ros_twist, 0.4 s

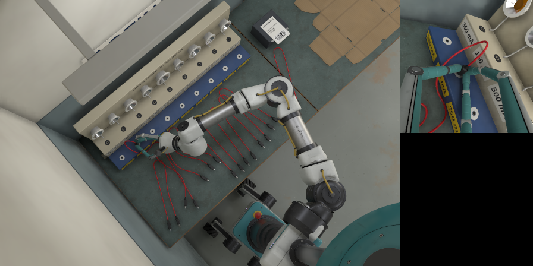R 734 67 66, 71 46 -53, 61 -78 14, 4, tips 0 -17 197, 2 3 198, -4 2 200. Base. Camera 382 68 1525, 12 -13 -98, -76 -64 0

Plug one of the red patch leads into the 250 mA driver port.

twist: {linear: {x: -0.002, y: 0.001, z: 0.006}, angular: {x: 0.00, y: 0.00, z: 0.00}}
gripper: {position: 0.051}
thumb: {thumb_x: 0.000, thumb_y: -0.016, thumb_z: 0.009}
index: {index_x: 0.018, index_y: 0.012, index_z: 0.019}
middle: {middle_x: -0.019, middle_y: 0.011, middle_z: 0.020}
cmd_vel: {linear: {x: -0.001, y: 0.000}, angular: {z: 0.000}}
